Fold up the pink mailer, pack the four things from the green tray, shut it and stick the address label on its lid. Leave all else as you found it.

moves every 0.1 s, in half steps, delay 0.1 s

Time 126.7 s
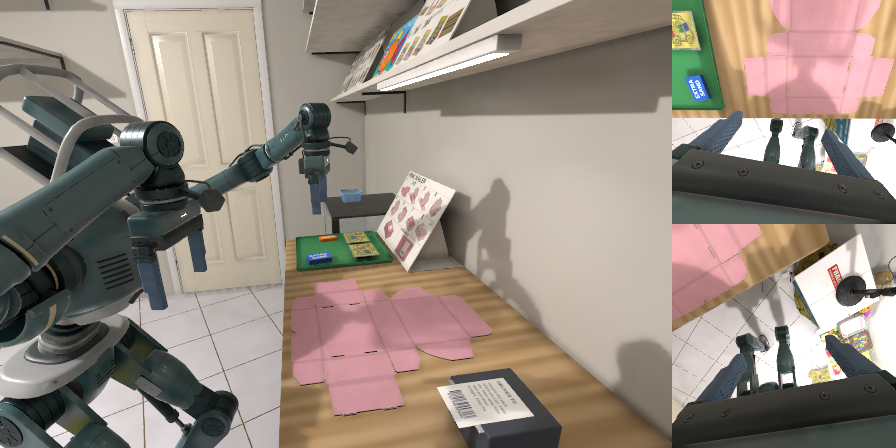C518 R434562369500600499491499400110e401540311 L485554458501600500491500400110e435532504

hold
R500494500 L500494500
R500480500e500482500 L500480500e500482500
R500464500e500464500 L500464500e500464500
R500454500e500454500 L500454500e500454500
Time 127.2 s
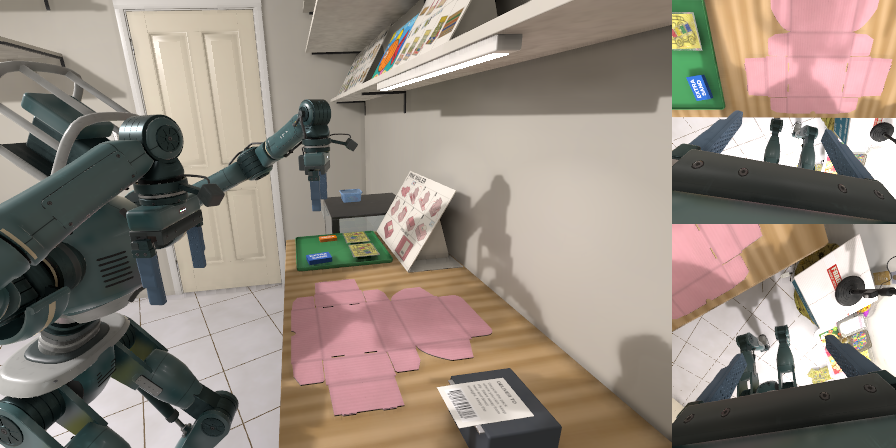C518 R435559369500600499491499400110e401539311 L485551458501600500490500400110e435531504

R500452500e500454500 L500452500e498454499
R500460500e500458500 L500460500e500458500
R500474500e500468497 L500474500e501470506
hold
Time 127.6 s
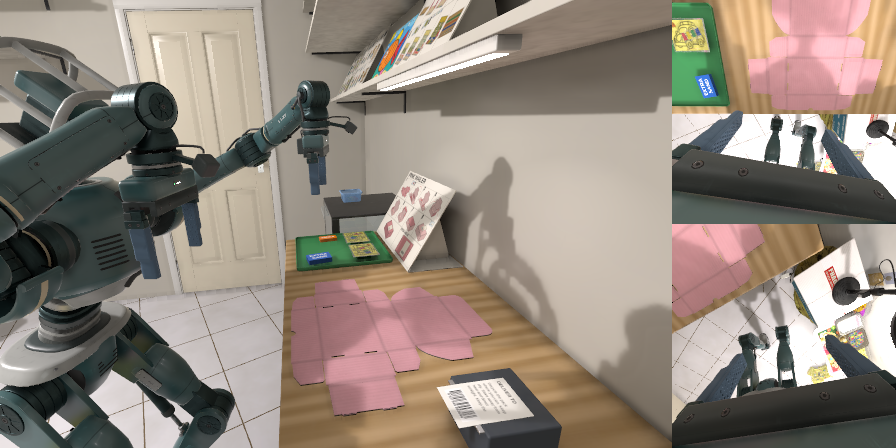C518 R434549369500600499491499400110e401529312 L485541458501600500490500400110e435521504

L500500500
hold
hold
hold
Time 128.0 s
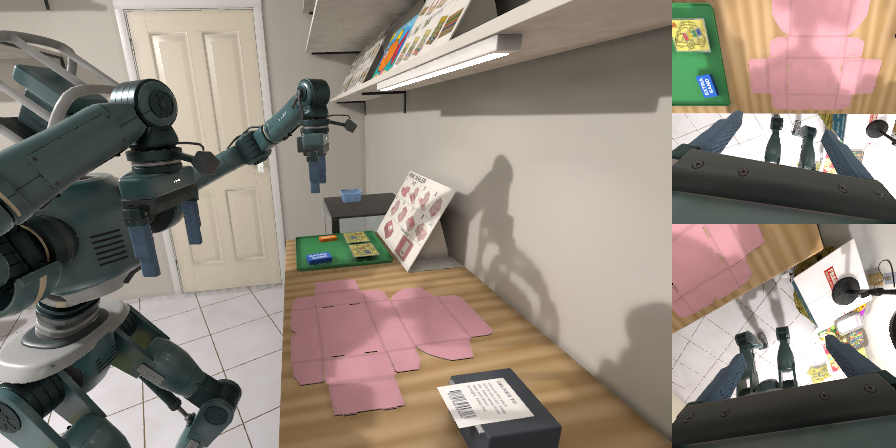C518 R435549369500600499491499400110e401527311 L485541458501600500491500400110e435519504

B502501500
B508507498
B518515496
B527522494
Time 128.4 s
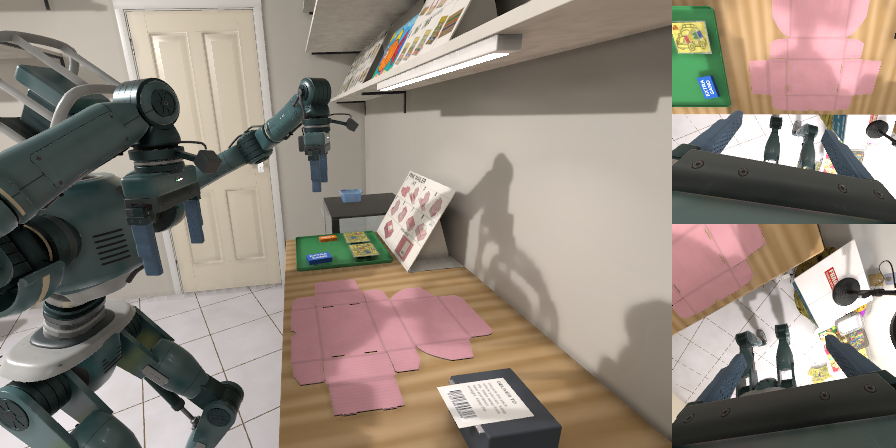C518 R436549370500600499490499400110e402527312 L487540458501600500490500400110e437519505

B533527493
B536529492
B535528492
B529524493
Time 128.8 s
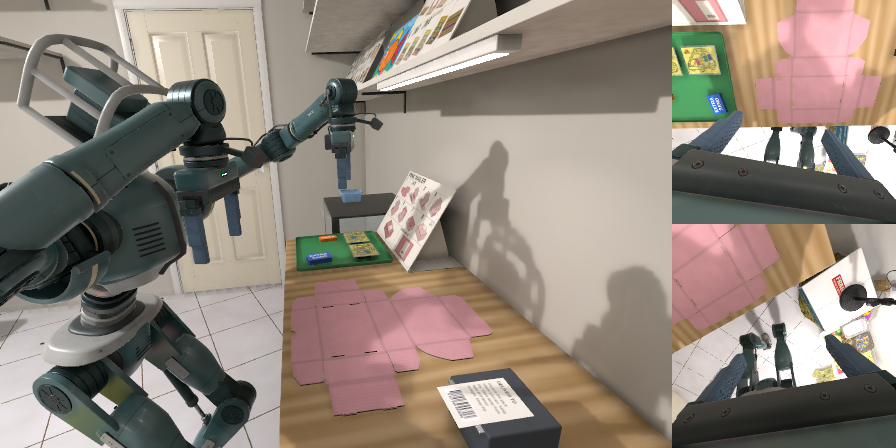C518 R451549379500600499488499401110e414527320 L503541466501600500488500401110e452519513

B521518495
B511509497
hold
hold
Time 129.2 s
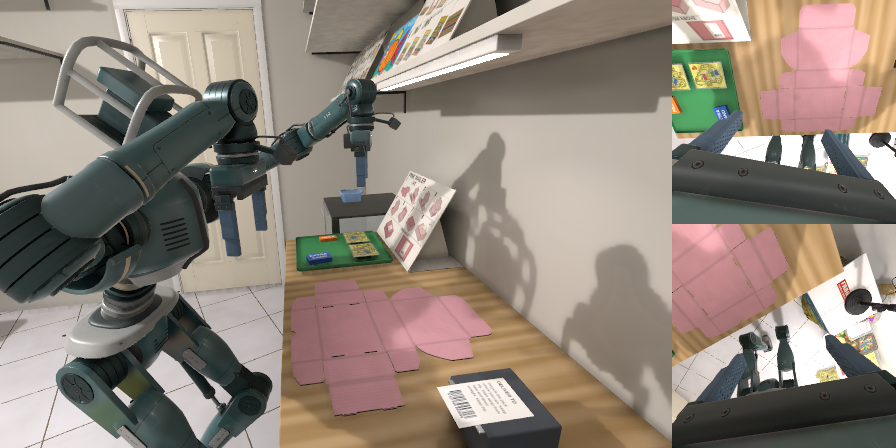C518 R459549383500600499487499401110e423527327 L513541470500600499487499401110e464519518

hold
hold
hold
hold
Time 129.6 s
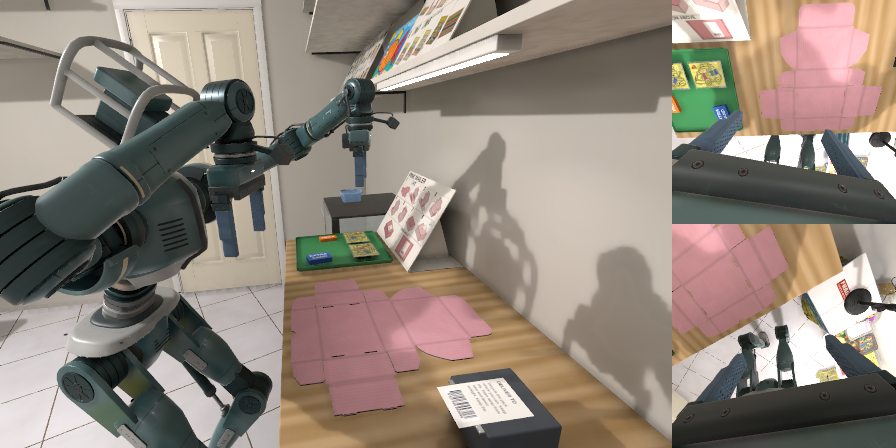C518 R458549383500600499487499401110e422527326 L512541470501600500487500401110e464519518

R502502501500500500492 L498502499500500500492
R512514504500502500500e499496502 L496516499500498500500e497500510
R525530506500504500483e500492503 L490534497500496500479e493500522
R539544511500506500500e504490505 L484552495500494500500e492500531
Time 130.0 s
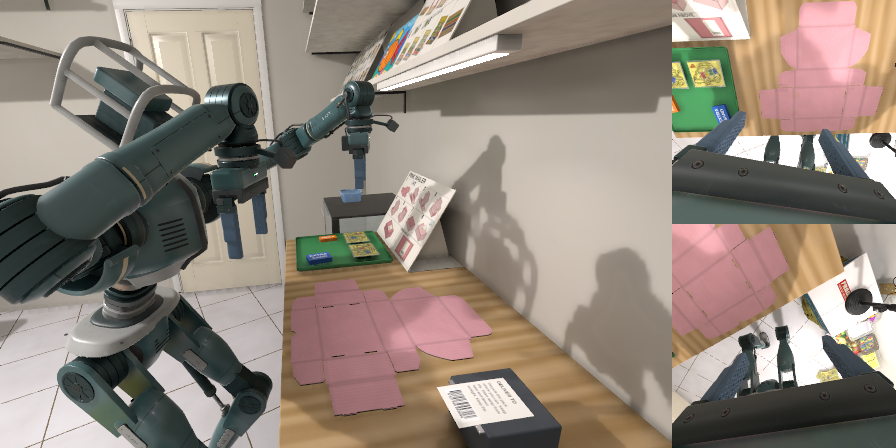C518 R460551383500600499486499401098e422527326 L511543469501600500488500401098e464519519

R549556514500506500480e510490510 L479564495500494500480e493508532
R553560512500506500500e518502513 L479570495500494500500e497520530
R555560513501508498480e525514513 L479572495499492502480
R552560514501508498500 L479570495499492502500
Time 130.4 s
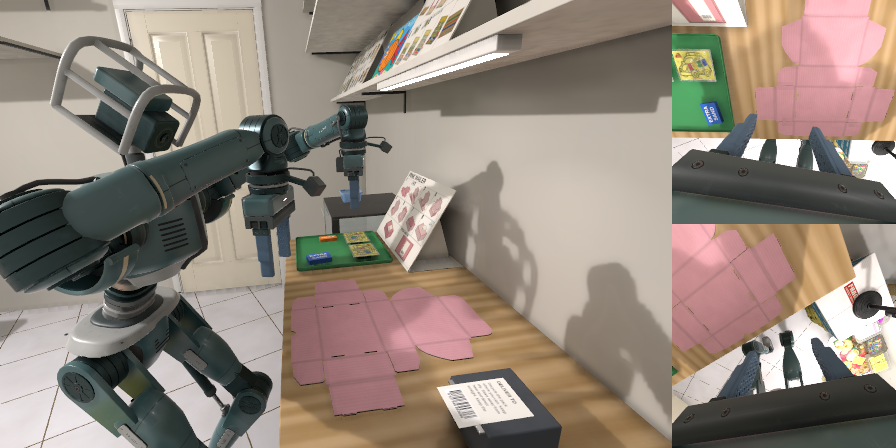C518 R471563386499600499481499402069e425526329 L507557468501600500492500400069e463521526

R552560514501508498480 L478568493500494500480
R555562513501508498500 L478570493500494500500
R555562513500506500480 L478570493500492500480
R552560514500506500500 L479570495500492500500
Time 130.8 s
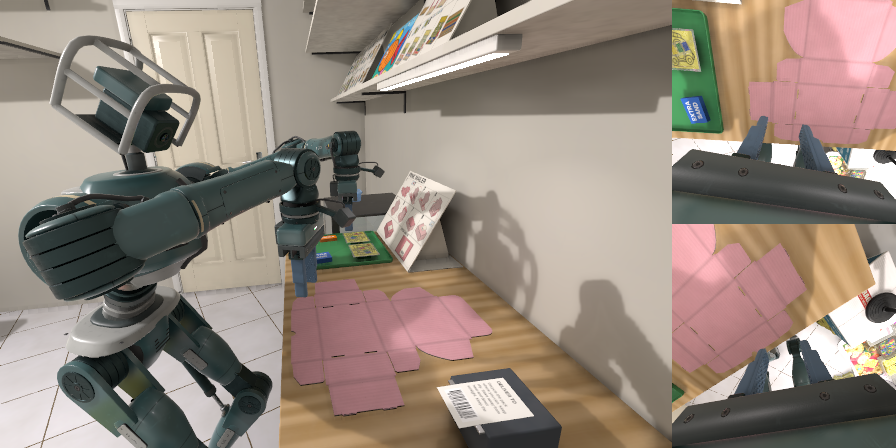C518 R482577389500600500476499403040e432531333 L502573467501600500498500400040e463528530

R552560514501508498480 L479570495499492502480
R552560514501508498500 L478570493499494502500
R552560514501508498485 L478570493500494500485
R550564512500506500500 L481572496500492500500
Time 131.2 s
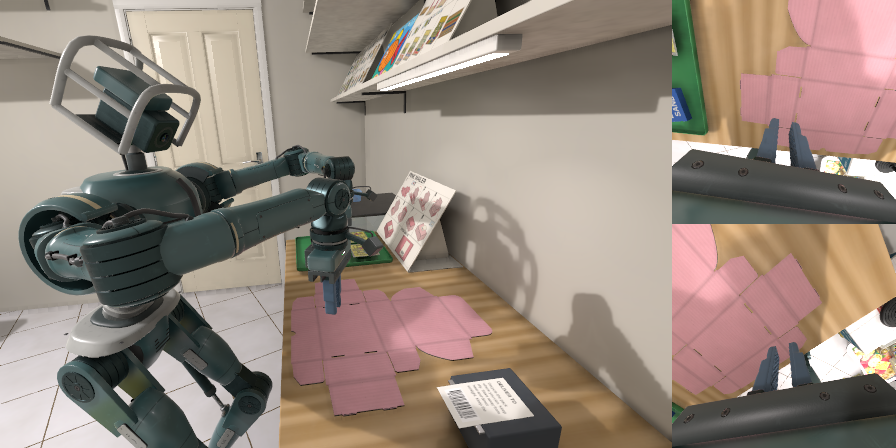C518 R494590392500600500470500404011e439537339 L497588465500600500503500400012e464534533

R546568512500506500493 L484576495500494500493e503526502
R538582509e523532527 L491588496500496500500e505530496
R528594506501502498500 L500596497
R519594504 L507596500
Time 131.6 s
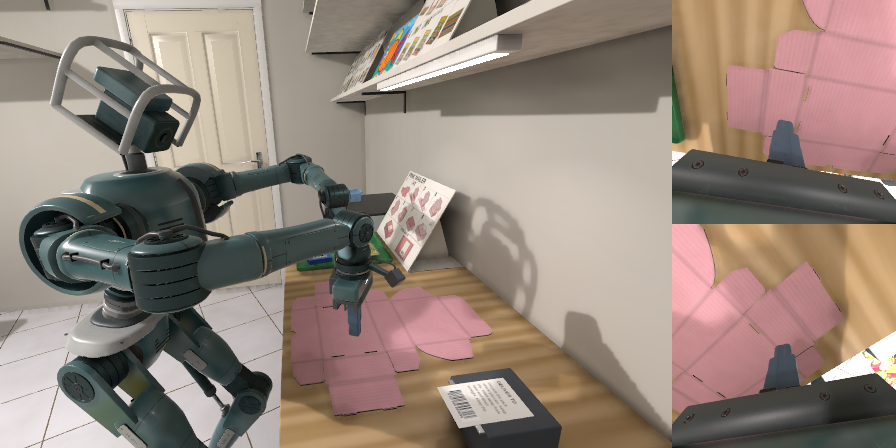C518 R503606394499600500467500406000e445544345 L495606464500600500507500400000e465541533

R512586504 L509586502
R507564500 L506564502
R501544498 L502544501
R500528500 L500528500
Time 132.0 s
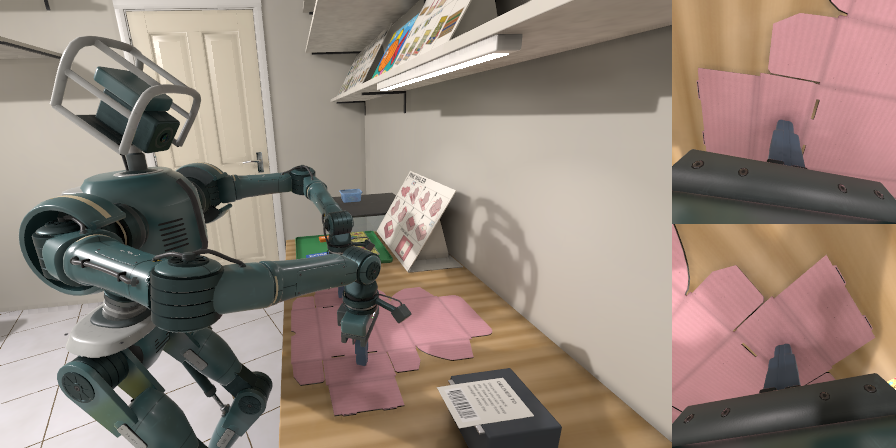C518 R505623394500600500467500406000e447552349 L496623465500600500508500400000e466550531

R500518500 L500520500
R503512500500502500500 L500522500
hold
hold
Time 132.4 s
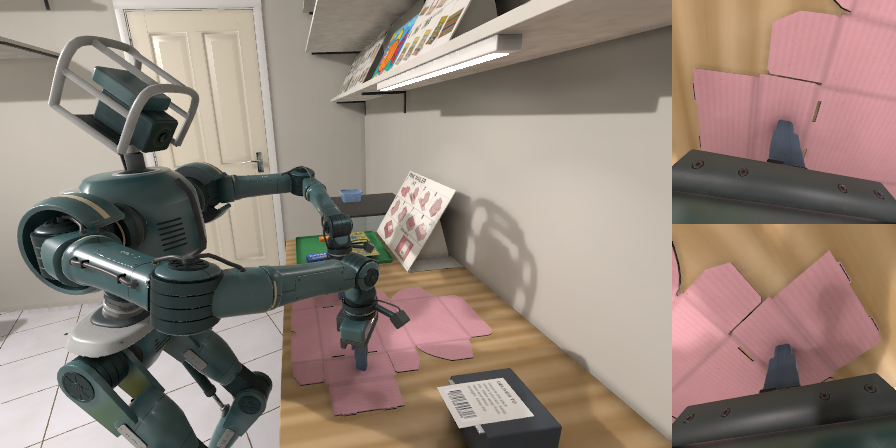C518 R505625394500600500466500406000e447554349 L496624465501600500508500400000e466551531

R496514499 L509520502
R487516498 L519516501
R477516498 L536516502
R470516497 L548516503
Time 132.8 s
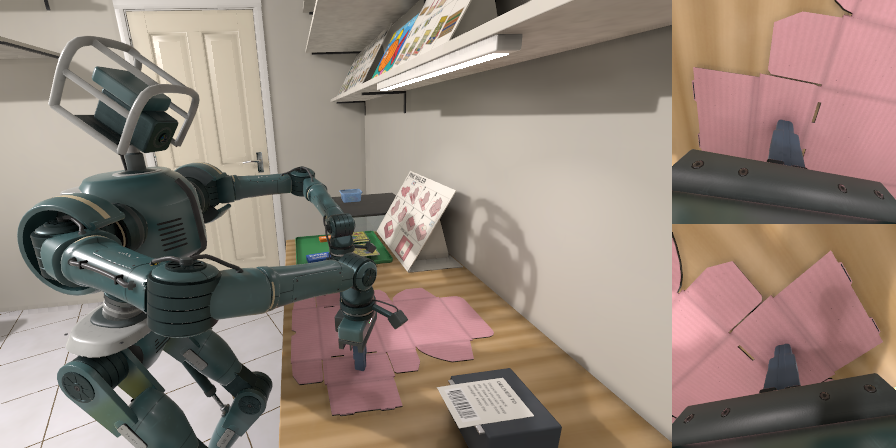C518 R504625394501600500466501406000e447554348 L498624465500600500507500400000e466551531

R467516498 L552516501
R466516499 L550516500
R472516501 L541516498
R477516501 L531518498
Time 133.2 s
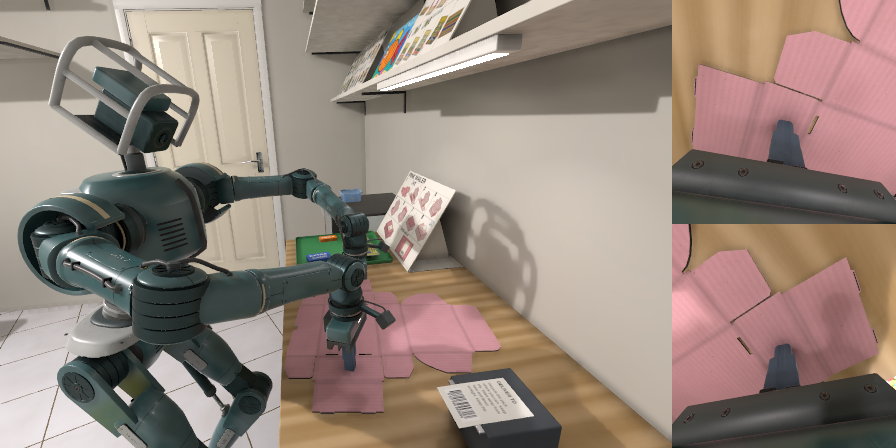C518 R498625394502600501466501406000e444554344 L508623464500600500507500400000e468552526

L517516500
hold
L508516503
hold
hold
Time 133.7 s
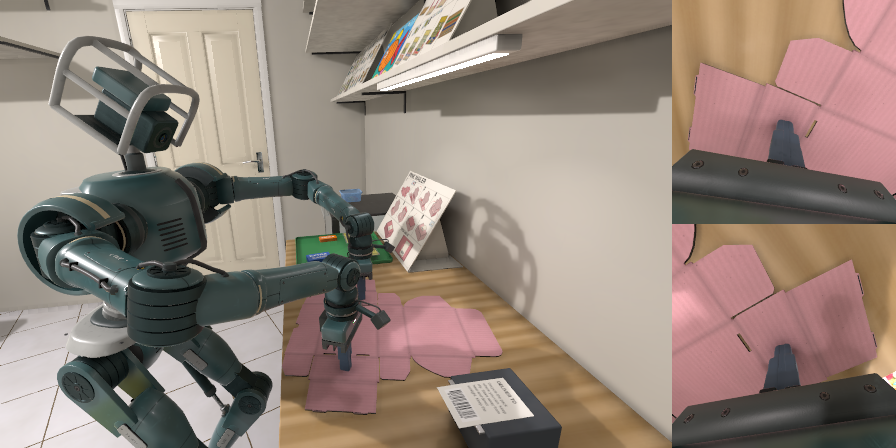C518 R496625394501600501466501406000e443554343 L510624464500600500507500400000e469552524

R501496496499498502500 L506498502
R510478490499496502500 L509482502500502500500
R536470475500488500500 L525474503500508500500
R558478458500478500500 L545476506501516498500
R572494449500474500500 L561490508500520500500
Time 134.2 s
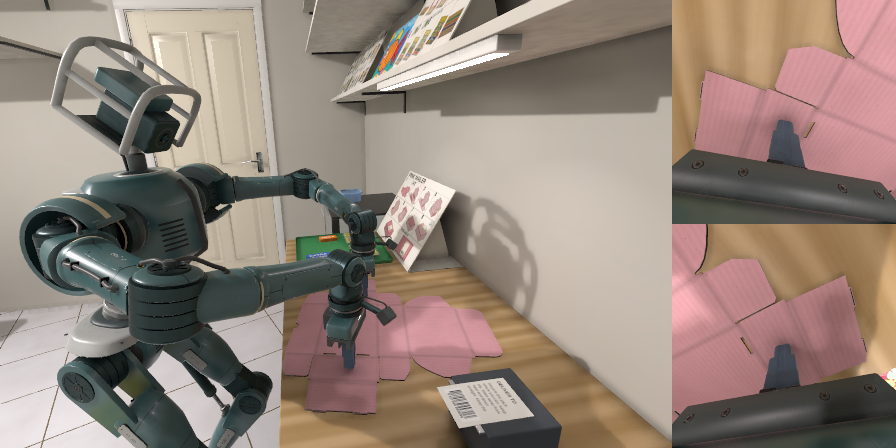C518 R500621392501600500470500405000e444552343 L513621464500600500504500400000e469551524

R574504447499474502500 L563502509500520500500
R555514459500480500500 L544516508500514500500
R533524475500488500500 L525526503
R516528489 L510526500501502498500
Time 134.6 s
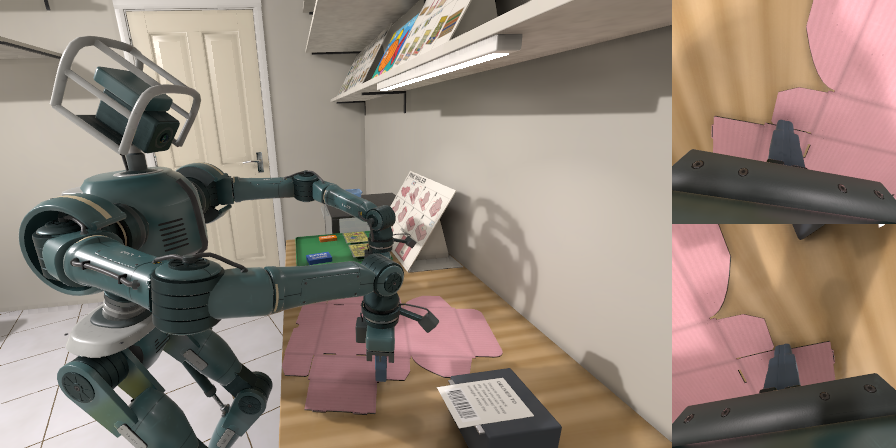C518 R514622381500600500488500401000e447554349 L525621466500600500491500400000e471553517

R506524499 L503520500
R501514506 L500512500
R500506513
R502504524
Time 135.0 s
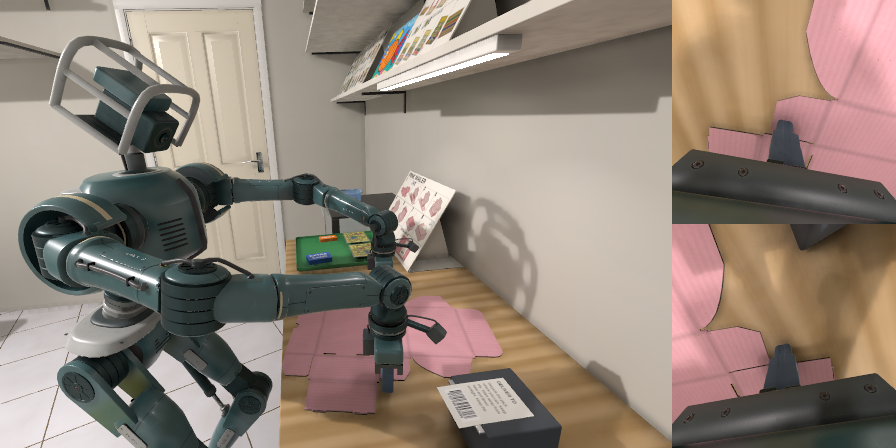C518 R516626380500600500490500401000e448556352 L526623466501600500490500400000e471555515

R503502530
R502490521
R502478511
R503464517
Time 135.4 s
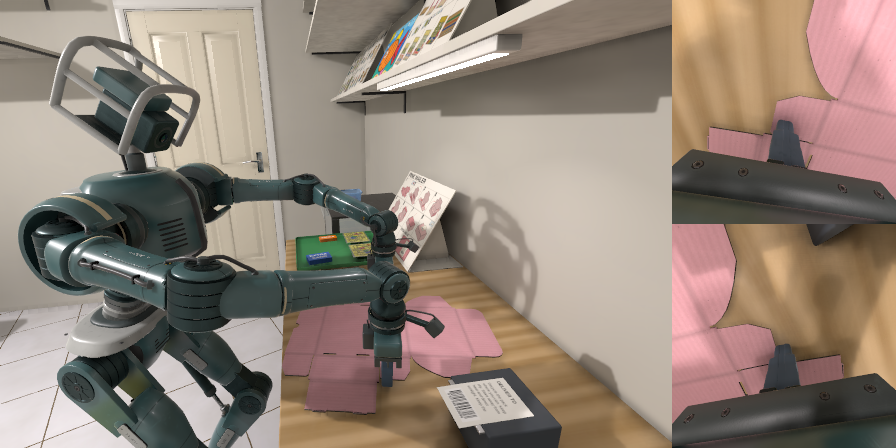C518 R516625383500600499489499401000e449556354 L526623466501600501490501400000e471555515

R503454527
R504452542503498500500 L498512499
R506458556
R508476570513498500500
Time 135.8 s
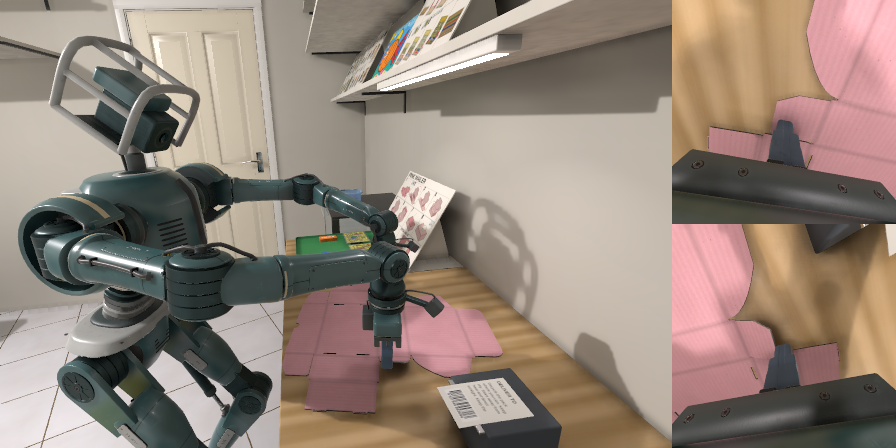C518 R517616387500600499489499401000e450551355 L526623466501600501490501400000e471555515

R507496578526498499500
R507514568532500497500
R508526560534502495500
R504540548517502497500
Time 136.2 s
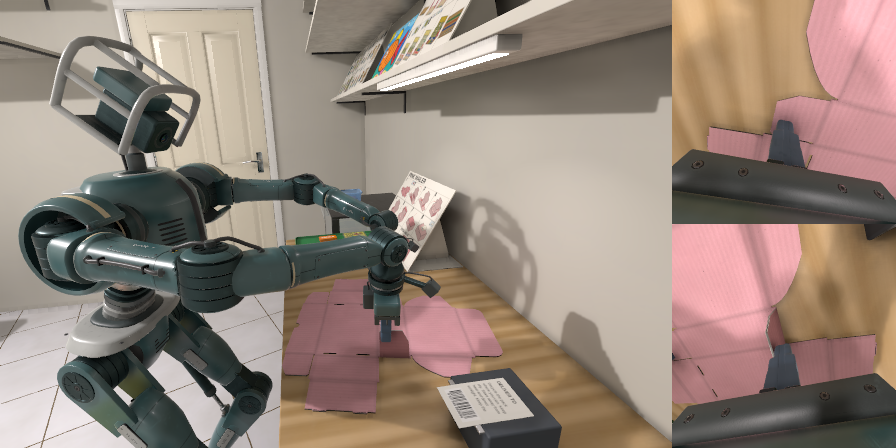C518 R518613402501599514490514401000e452553358 L526623466501600501490501400000e471555515

R504546535496500502500 L497510500
R503546522478500503500 L498500509
R501540508468500503500 L501488523
R500522503476500502500 L504490548
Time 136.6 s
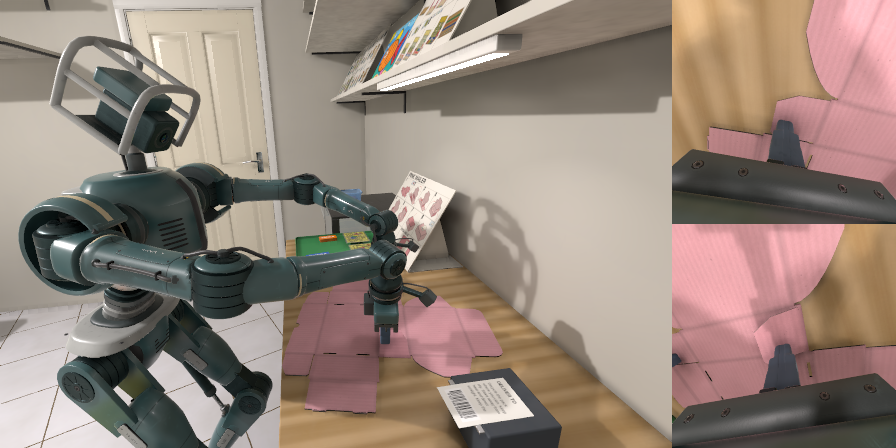C518 R519622410501599515490515402000e454558365 L526623467500600501490501400000e471554516

R500510500490500500500 L505502561
L503518540
L501520508
L501512488
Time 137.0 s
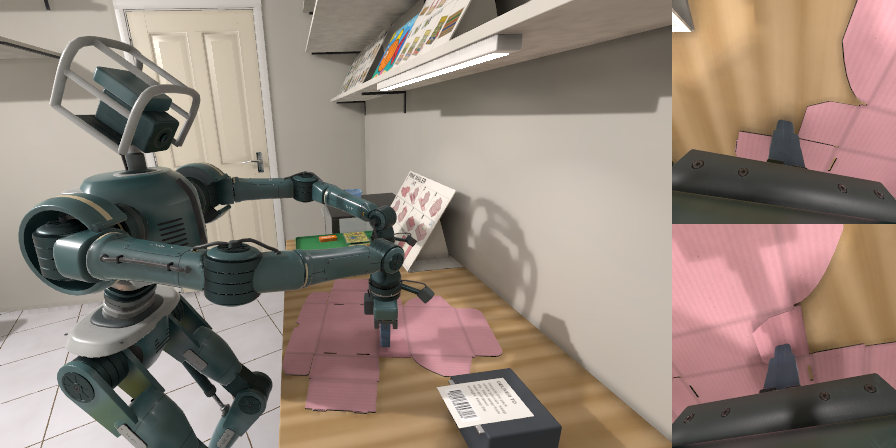C518 R519624410501600504490504401000e455557370 L527624477500600500490500400000e469554523

L500506480
L498506469
L497502468e503492482
L498492476
